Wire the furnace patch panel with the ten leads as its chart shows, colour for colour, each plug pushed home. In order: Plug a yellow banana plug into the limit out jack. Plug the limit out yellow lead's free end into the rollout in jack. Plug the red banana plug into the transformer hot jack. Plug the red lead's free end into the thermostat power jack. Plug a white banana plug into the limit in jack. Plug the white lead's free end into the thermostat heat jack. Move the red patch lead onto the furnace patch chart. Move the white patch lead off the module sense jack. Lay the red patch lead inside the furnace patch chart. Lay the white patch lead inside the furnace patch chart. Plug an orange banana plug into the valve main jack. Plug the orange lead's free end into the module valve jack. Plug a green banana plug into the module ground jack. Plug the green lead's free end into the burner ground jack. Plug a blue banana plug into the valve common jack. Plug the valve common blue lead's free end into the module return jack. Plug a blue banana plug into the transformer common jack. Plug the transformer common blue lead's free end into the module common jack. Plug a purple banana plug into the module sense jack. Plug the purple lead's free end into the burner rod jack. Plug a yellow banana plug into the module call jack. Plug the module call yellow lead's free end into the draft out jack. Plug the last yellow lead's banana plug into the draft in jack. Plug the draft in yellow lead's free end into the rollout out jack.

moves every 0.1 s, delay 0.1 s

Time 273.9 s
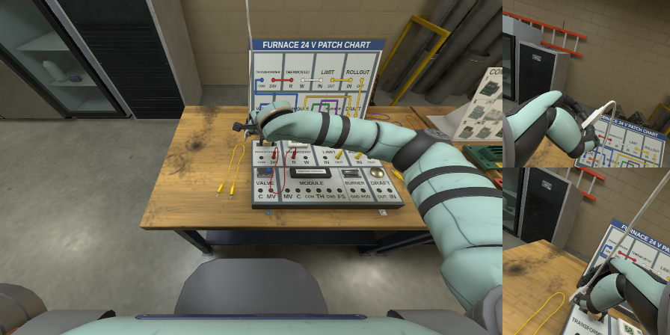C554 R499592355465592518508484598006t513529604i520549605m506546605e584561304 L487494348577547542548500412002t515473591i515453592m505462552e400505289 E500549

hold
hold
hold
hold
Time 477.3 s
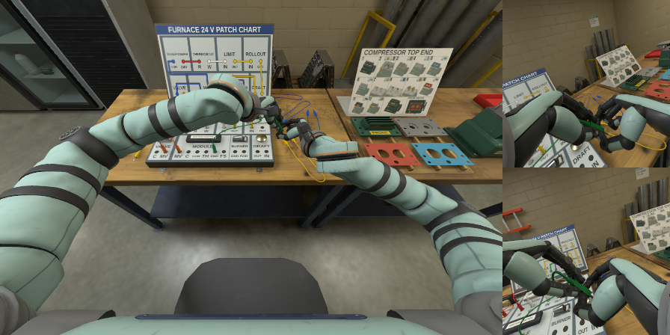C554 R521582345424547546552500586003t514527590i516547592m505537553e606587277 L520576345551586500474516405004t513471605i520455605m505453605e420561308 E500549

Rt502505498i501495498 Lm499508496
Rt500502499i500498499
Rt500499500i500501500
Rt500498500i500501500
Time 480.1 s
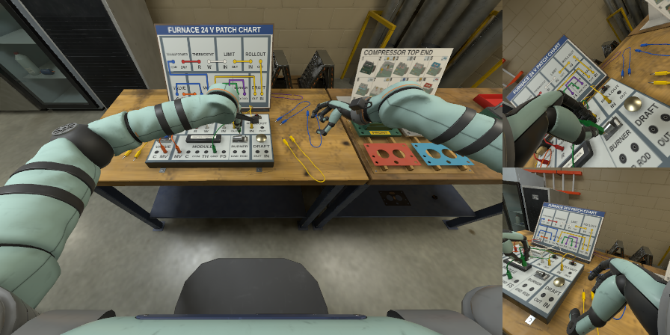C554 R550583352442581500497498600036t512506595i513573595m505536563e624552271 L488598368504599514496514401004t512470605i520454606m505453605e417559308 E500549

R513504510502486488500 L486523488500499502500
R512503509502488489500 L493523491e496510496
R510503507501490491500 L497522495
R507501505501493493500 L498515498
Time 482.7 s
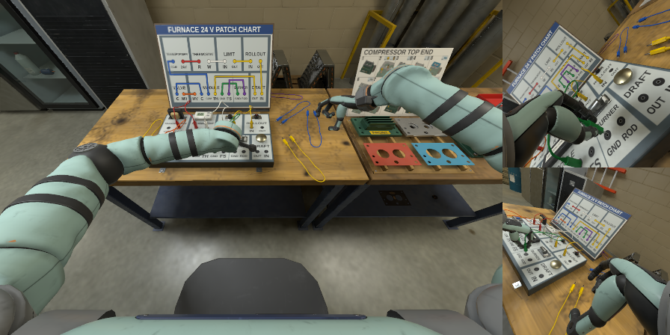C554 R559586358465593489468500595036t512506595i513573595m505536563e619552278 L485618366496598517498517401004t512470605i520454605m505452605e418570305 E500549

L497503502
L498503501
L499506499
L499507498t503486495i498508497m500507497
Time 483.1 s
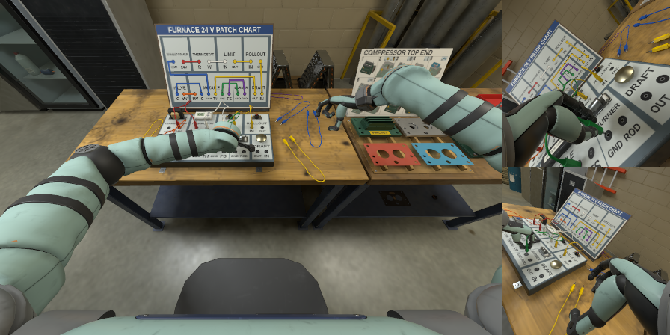C554 R559586358465593489468500595036t512506595i513573595m505536563e619552278 L484619368496598518498518402003t511470605i520455605m505452605e418570305 E500549

Lt503484494i498509497
Lt503486495i498508497
Lt503485494i497509496
Lt503484494m499509496
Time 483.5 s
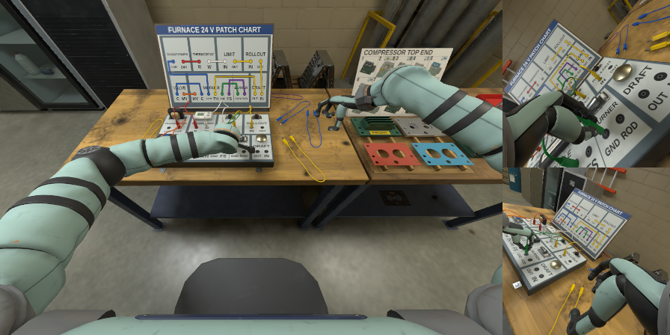C554 R559586358465593489468500595036t512506595i513573595m505536563e619552278 L484621368496598517498517402003t512469604i521455606m506452605e418571305 E500549

L499503499t505475489i496513494m498513494
L499505499t507465479i494519490m498518489
L499507499i494519490m499518489
L499508500t508466479i493519489
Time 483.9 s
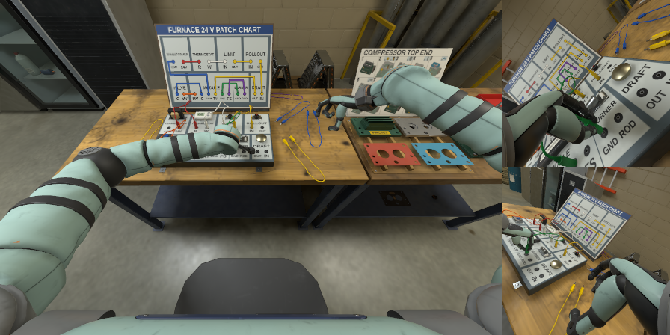C554 R559586358465593489468500595036t512506595i513573595m505536563e619552278 L484622367496598517498517402000t511466603i522456605m504453605e418572305 E500549

L499507500t508467480m500518489
Li493520489
Lt504482492i496510496m500510495
L498506501t501500500i500499500m500501500
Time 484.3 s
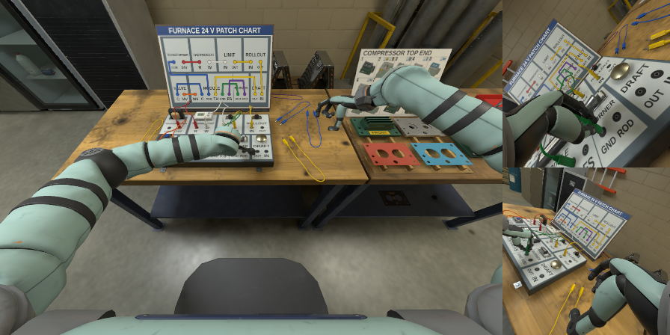C553 R559586358465593489468500595036t512506595i513573595m505536563e619553279 L485623368496598518498518402000t510466603i521456605m504453605e419573306 E500549

Lt501501500m500499500
Lt501501500i500498500m500499500
Lt501501500i500498500m500498500
Lt501501500i500497500m500497500
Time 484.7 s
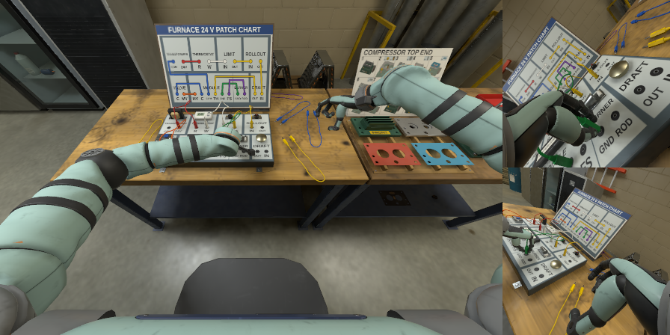C554 R559587358465593488468500595036t512506595i513573595m505536563e619553278 L484624368496598517498517402005t510470604i522454605m504452605e419573304 E500549

Lt502506500i500490500m501492500
Lt503508500i500489499m501494500
Lt503508500i499492500
Lt501503500i499498500m501498500
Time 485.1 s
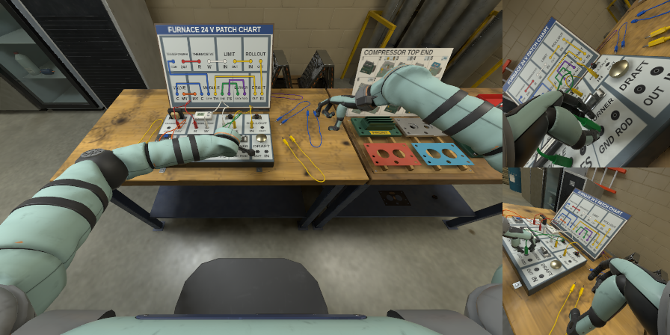C554 R559586358465593489468500595036t512506595i513573595m505536563e620552278 L484624367496598517498517402019t512476604i522444605m505445605e419573304 E500549

L499497499499500500500i499500500m501498500
L499494499497500499500i499500500e501492503
L499490500494500498500
L499486500491500497500
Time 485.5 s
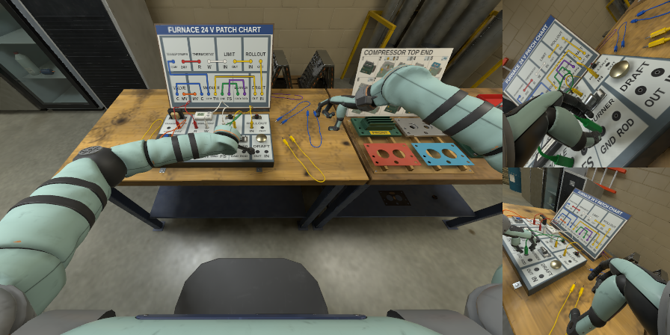C554 R559586358465593489468500595036t512506595i513573595m505536563e620552278 L484623367497599514498514401023t513478604i520443605m506443605e418572305 E500549

L499485500491500497500
L500487501493500498500
L499492500495500499500
hold
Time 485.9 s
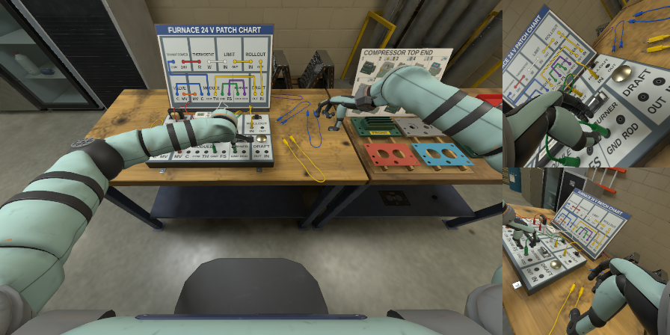C554 R559587358465593489468500595036t512506595i513573595m505536563e620552278 L484618368500600502499502400023t513478604i520443605m506443605e419567306 E500549

hold
hold
Lt500496500i500504500m500505500
hold
Li500504500
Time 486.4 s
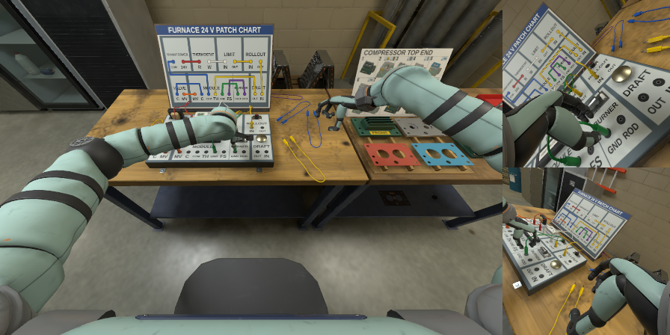C554 R559587358465593489468500595036t512506595i513573595m505536563e620552278 L484618368500600501499501400019t513477604i520444605m506445605e419566307 E500549

Lt500497500i500504500m500505500
Lt500497500i500504500m500505500
Li500504500m500505500
Lt500497500i500504500
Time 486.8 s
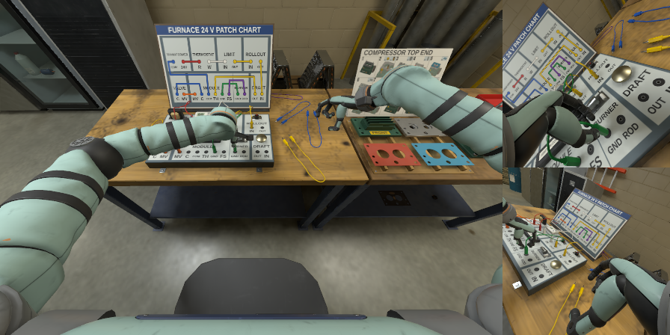C554 R559587358465593489468500595036t512506595i513573595m505536563e620552278 L484618368500600501499501400010t513473604i520449605m506451605e419566307 E500549

Lt500497500i500503500
Lt500497500
Lt500497499i500502499m500502499
Lt501487495i499507498m499507497
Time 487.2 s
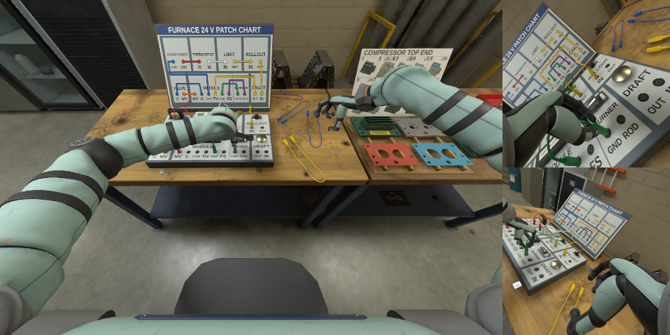C554 R559587358465593489468500595036t512506595i513573595m505536563e620552278 L484618368500600501499501400004t513470604i520453605m506453605e419566307 E500549

Lt503478490i498511495m499511494
L499500499t502481491i498510496m499510495
L499503499t502484493m499506497
L499506500
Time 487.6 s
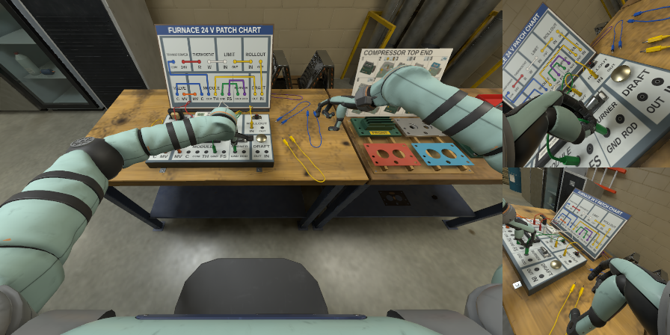C554 R559586358465593489468500595036t512506595i513573595m505536563e619552278 L484618367500600501498501400000t513463602i519459602m505461601e419567307 E500549

L499508500t502487494i499502499m500503499
L499510500t502490496i499500500m501502500
L498512501t502494498i500499501m501501501
L498513502t501496499i500499501m500500501
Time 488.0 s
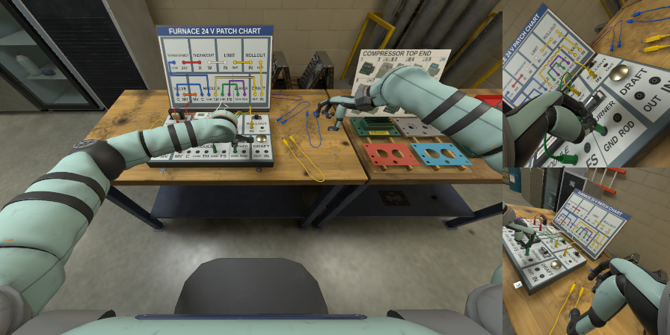C553 R559586359465593489468499595036t512506595i513573595m505536563e619553280 L485620368500600501498501400000t513461601i519461602m505461602e419568308 E500549

Lt501497499i500498501
Lt501498500m500499501
Lt501499500i500497501
Lt501498500
